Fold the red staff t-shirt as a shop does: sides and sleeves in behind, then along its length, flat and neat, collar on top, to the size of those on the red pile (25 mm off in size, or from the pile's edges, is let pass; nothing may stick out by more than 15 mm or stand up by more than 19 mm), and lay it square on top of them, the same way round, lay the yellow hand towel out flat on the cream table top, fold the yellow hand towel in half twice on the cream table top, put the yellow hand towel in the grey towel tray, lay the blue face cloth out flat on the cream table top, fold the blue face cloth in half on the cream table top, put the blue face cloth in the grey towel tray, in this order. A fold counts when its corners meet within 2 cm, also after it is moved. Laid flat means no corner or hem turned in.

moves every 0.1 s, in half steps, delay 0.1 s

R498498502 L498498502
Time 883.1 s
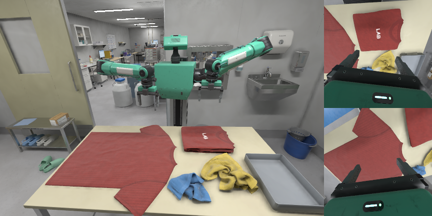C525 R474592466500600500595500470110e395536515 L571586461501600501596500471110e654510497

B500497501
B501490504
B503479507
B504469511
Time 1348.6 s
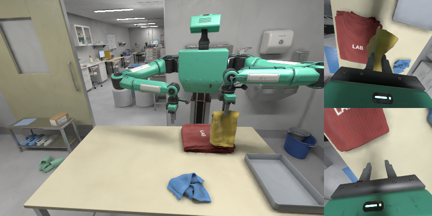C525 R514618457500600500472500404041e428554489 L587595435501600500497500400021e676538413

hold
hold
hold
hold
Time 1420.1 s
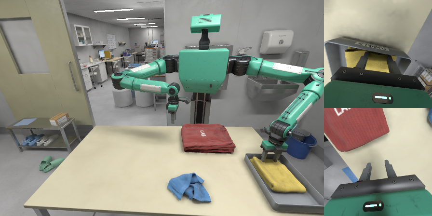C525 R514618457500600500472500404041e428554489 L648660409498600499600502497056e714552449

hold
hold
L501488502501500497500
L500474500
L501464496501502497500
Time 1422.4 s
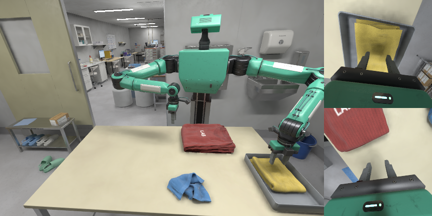C525 R514618457500600500472500404041e428554489 L645647391501600501600500492050e710550443

hold
hold
hold
L501498502498504501500
L501500504498510501497
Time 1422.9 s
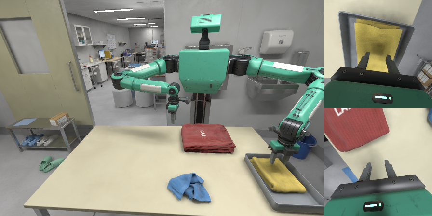C525 R514618457500600500472500404041e428554489 L645647392500600500600500492050e710550443

L504500507500516500500
L506500511499524498495
L506500511499530498500
L507500510500532500497
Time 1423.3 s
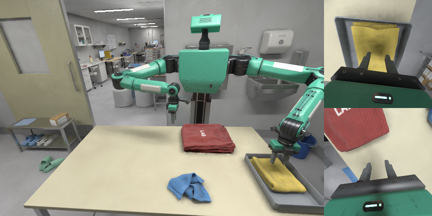C525 R514618457500600500472500404041e428554489 L646648393501600500598499480044e711550444

L508500512498532501500
L508502512497532499497
L508502512499532498500
L507500510500532500497
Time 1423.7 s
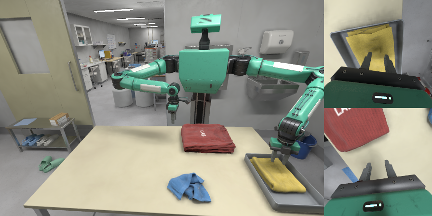C525 R514618457500600500472500404041e428554489 L648648395501600499589499454038e713549446

L506500511500532500500
L506502513499532498497e503492501
L508502512499532498500
L507500510498532501497
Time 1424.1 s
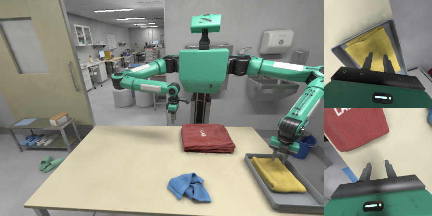C525 R514618457500600500472500404041e428554489 L650649397501600498575498433032e714548448

L508502512498532501500
L508500512499534498497
L507500510499534498500
L506502511500532500497
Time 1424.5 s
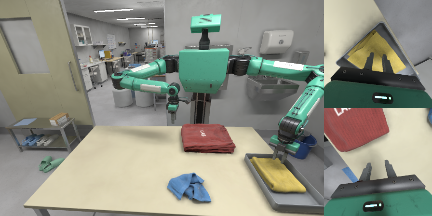C525 R514618457500600500472500404041e428554489 L652650399501600498558498418026e715548449

L506502513500532500500
L508500512497532499497
L508500512497532499500
L508500512500532500497
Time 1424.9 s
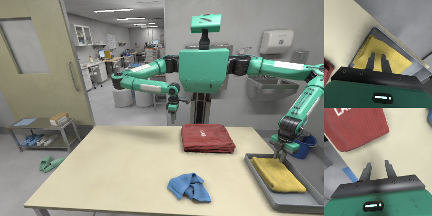C525 R514618457500600500472500404041e428554489 L654650401500600497536497407020e716547451

L507502510500532500500
L507502510499532498497
L506500511499530498500
L506500511500526500500
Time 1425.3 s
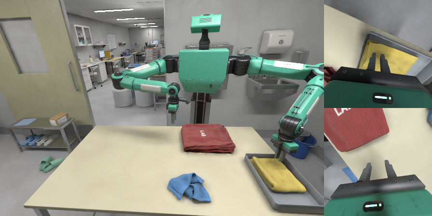C525 R514618457500600500472500404041e428554489 L655651403500600497511497401014e718547453

L505500509500518500500
L502498506500510500500
L499498503498506501500
hold
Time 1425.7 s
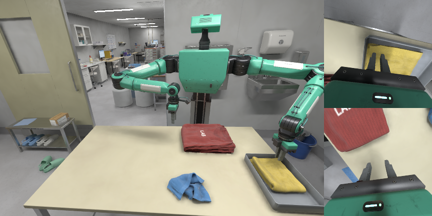C525 R514618457500600500472500404041e428554489 L656651404499600497496497400014e719546455

hold
hold
L501506504
L504514505
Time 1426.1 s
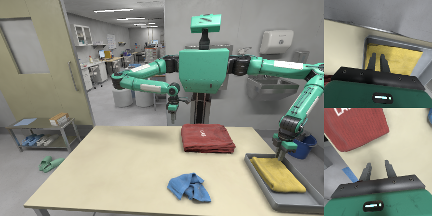C525 R514618457500600500472500404041e428554489 L657652404499600496496496400014e718546455

L504518505
L502518506501500497500
L504520507
L504522507
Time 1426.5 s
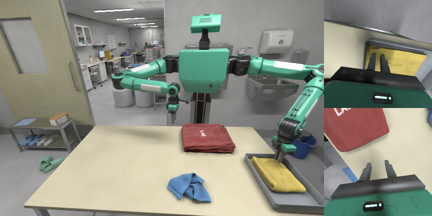C525 R514618457500600500472500404041e428554489 L658657405500600497496497400014e718548453

L504518505500498500500
L502514506500498500497
L502508506500500500496
hold
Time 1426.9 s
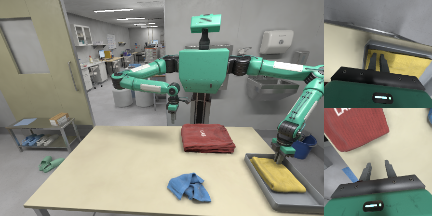C525 R514618457500600500472500404041e428554489 L658660406500600497496497400010e717549453

L501500502500500500503
hold
hold
hold
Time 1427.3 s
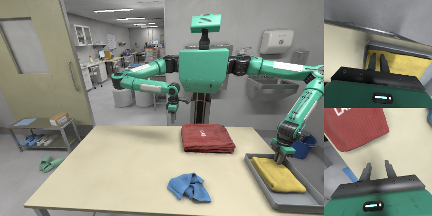C525 R514618457500600500472500404041e428554489 L658660406500600497496497400012e717549453

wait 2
L501502502
hold
L501500502499500498508e495498491
L499500498e494496489
L498500494502500499516
L500500494
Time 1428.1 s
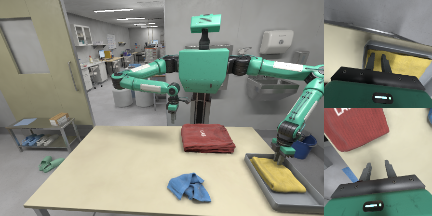C525 R514618457500600500472500404041e428554489 L658660405500600497496497400028e717548452

L499500492500500500508
L499500492500500500500
L499500492502500499508
L499500492
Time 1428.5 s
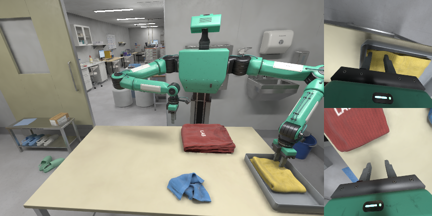C525 R514618457500600500472500404041e428554489 L658660404500600499496499400043e716549451

L499500492500500500508
L499500492
L498500492500500500508
L498500492
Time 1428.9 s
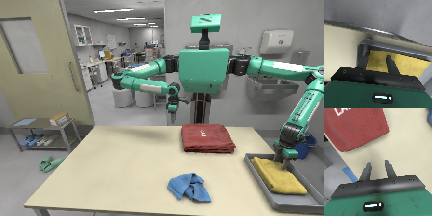C525 R514618457500600500472500404041e428554489 L658661401500600499496499400058e715549449

L499500492500500500508
L499498492
L499498492
hold
